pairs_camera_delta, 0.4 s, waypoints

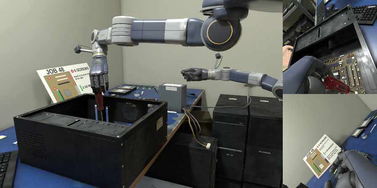R 235 -112 1230, -85 18 -49, -52 -20 83, 8, tips 18 31 106, 18 63 108, 7 44 74, -10 40 66, -21 39 60. L -188 -17 975, 9 93 36, 4 -36 93, 23, tips 16 -29 124, 21 -68 125, 4 -66 125, -13 -62 121, -28 -65 109. Base. Camera 411, -2 -97 -24

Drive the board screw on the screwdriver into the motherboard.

R: position x=+0 y=+0 z=+0 rotation rx=+0.1 ry=-0.1 rz=+0.0 thumb thumb_x=+0 thumb_y=-1 thumb_z=+0 index index_x=+0 index_y=+0 index_z=+0 middle middle_x=+0 middle_y=+0 middle_z=+0 ring ring_x=+0 ring_y=+0 ring_z=+0 little little_x=+0 little_y=+0 little_z=+0 | L: position x=+1 y=+10 z=+3 rotation rx=-0.5 ry=-3.4 rz=-1.4 grip=-15 thumb thumb_x=+5 thumb_y=-37 thumb_z=-17 index index_x=-1 index_y=+26 index_z=-10 middle middle_x=+1 middle_y=+13 middle_z=-5 ring ring_x=+0 ring_y=+0 ring_z=+0 little little_x=+0 little_y=-1 little_z=+0 | base forward=+0 left=+0 turn_left=+0.0
